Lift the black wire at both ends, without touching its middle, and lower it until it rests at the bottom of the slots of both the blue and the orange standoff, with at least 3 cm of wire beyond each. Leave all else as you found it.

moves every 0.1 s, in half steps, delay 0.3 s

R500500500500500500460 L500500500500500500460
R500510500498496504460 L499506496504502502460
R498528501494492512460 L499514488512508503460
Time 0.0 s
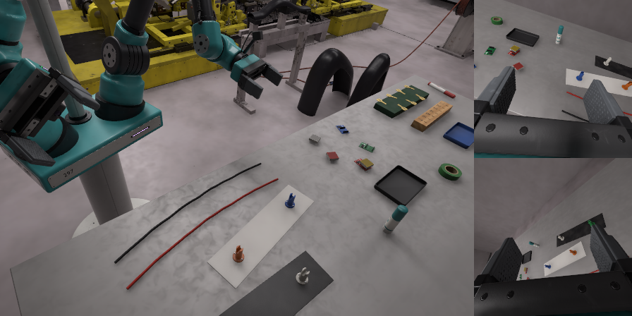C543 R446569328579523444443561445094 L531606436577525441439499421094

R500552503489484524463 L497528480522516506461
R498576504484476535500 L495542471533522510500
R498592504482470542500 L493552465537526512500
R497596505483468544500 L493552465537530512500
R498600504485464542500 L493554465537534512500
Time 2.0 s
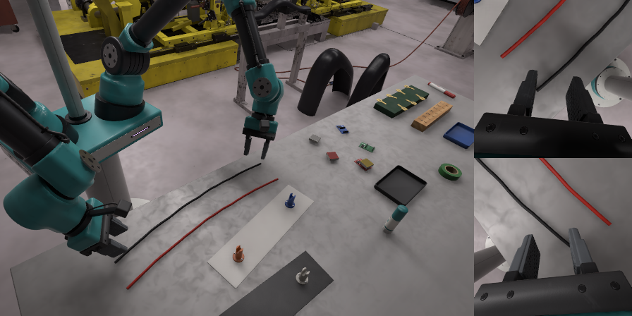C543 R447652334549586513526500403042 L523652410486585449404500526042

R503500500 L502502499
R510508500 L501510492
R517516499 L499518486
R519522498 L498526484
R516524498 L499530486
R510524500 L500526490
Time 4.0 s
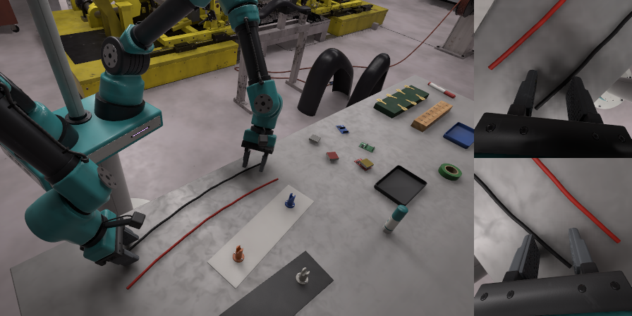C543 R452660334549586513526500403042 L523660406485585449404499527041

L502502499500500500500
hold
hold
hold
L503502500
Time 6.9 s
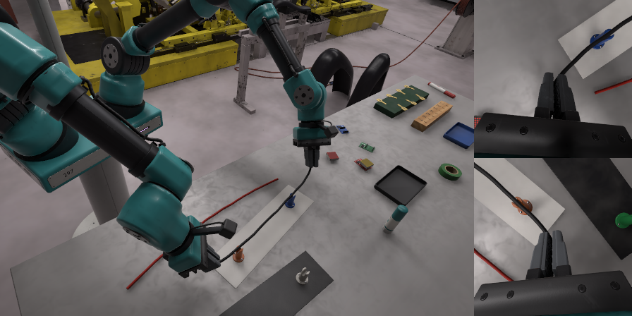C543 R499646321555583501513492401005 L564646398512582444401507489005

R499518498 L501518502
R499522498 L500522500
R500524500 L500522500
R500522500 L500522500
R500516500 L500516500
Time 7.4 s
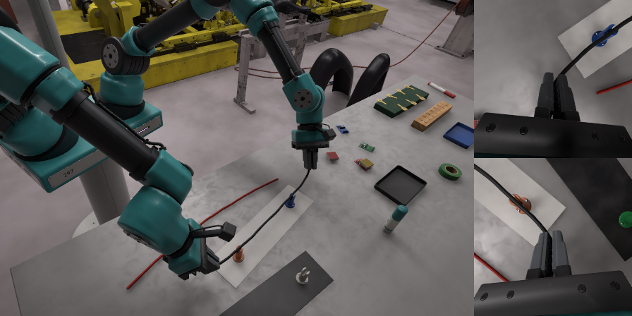C543 R499649321555583501513492401005 L564650398512582444401507489005

R500510500 L500510500
L500504500
hold
hold
R499500498500500503533 L500500500500500500533
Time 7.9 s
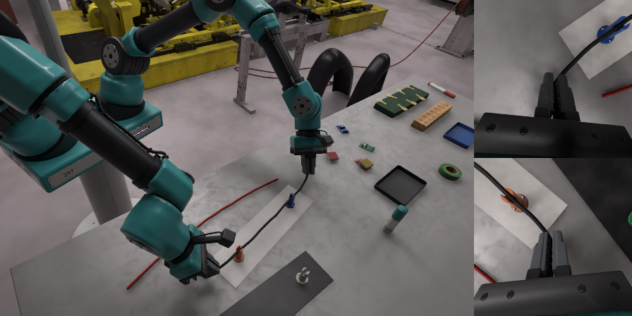C543 R499654321555583501513492401005 L564655398512582444401507489005

hold
hold
hold
hold
hold
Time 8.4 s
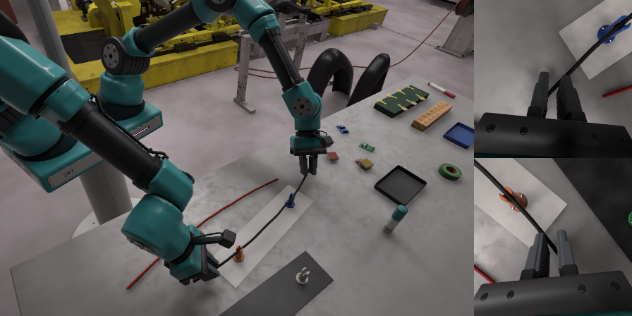C543 R499654321554584501513492401019 L564655398512582444401507489020

R500498500 L500498500
R498488501 L500488503
R496474501 L499472506
R487450500 L497450512
R480432500 L495432519
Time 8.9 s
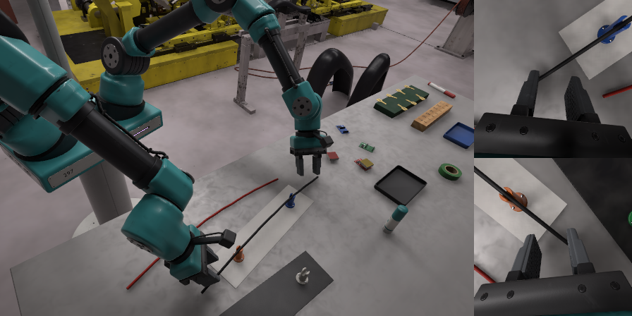C543 R499654321554584501513492401038 L564655398512582444401507489038

R473422501 L492424529
R467424500 L492426535
R472442499 L495444529
R482466499 L498466520
R492486499 L497486510
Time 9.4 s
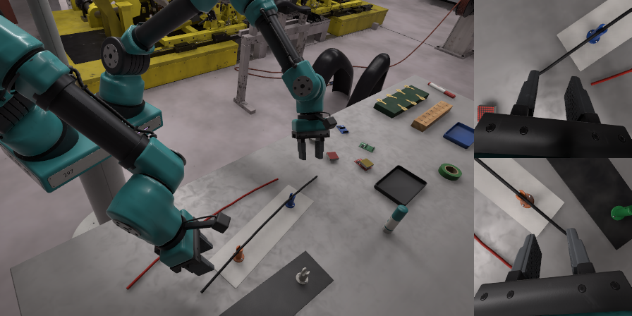C543 R495640321555584500513492401038 L563640403512582444401507489038

hold
hold
hold
hold
hold
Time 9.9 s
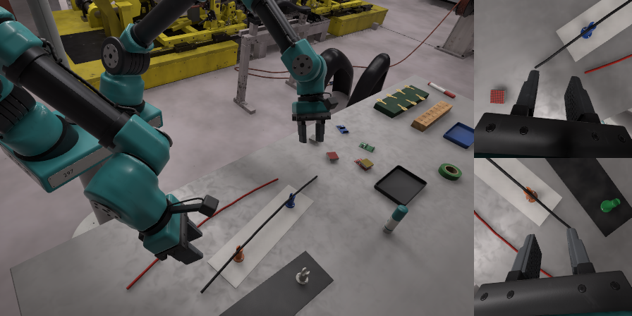C543 R490631321554584501513492401038 L562631407512582444401507489038

hold
hold
hold
hold
hold
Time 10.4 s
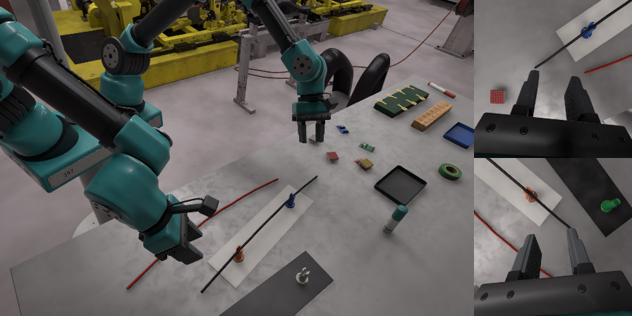C543 R490631321554584501513492401038 L562631407512582444401507489038

hold
hold
hold
hold
hold
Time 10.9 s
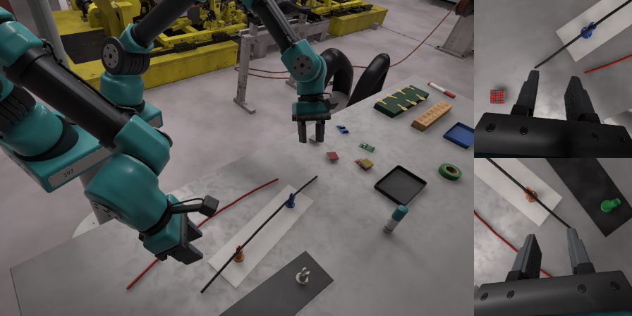C543 R490631321554584501513492401038 L562631407512582444401507489038

done
